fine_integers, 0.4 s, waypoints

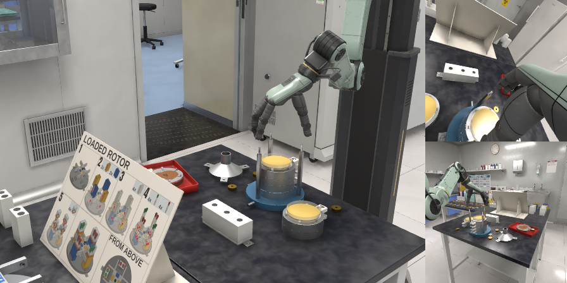R 585 54 216, 3 4 -100, 73 -68 0, 115, tips 19 -13 147, 28 126 149, 5 126 150, -16 126 145. Base. Camera 1739 798 749, -70 -61 -38, -66 76 0
58536,5405,21572,-28605,-12456,-623,11520,1905,-1324,14727,2771,12555,14855,468,12602,14965,-1619,12615,14516,0,0,0

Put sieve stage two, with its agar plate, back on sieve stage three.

64298,14599,20832,-28540,-12563,-673,11520,1912,-1325,14728,2770,12572,14850,473,12618,14963,-1615,12629,14513,3,0,-3
